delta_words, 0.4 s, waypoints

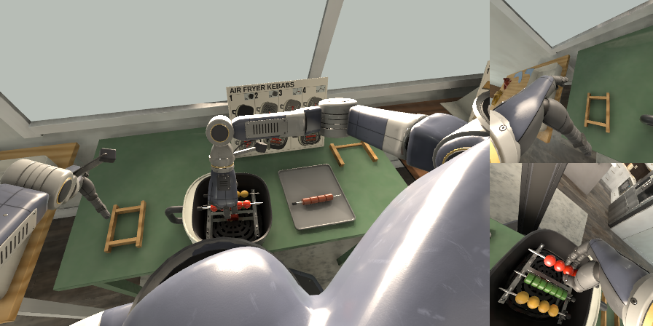R -42 599 293, -1 100 7, 6 7 -100, 17, tips 15 28 124, 23 60 125, 6 61 125, -10 42 56, -22 42 51. L -385 500 272, 0 100 0, 68 0 -73, 96, tips 17 31 114, 23 -122 116, 4 -123 122, -14 -122 116, -34 -117 93. Base. Camera 1573, 0 80 60, 100 0 0

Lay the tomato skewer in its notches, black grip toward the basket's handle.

R down 20 cw 2 close 15t502510498i499493498m501497499r500500500l501500500 L right 0t500501500i500498498m500501500r500500500l500500500 B500500500
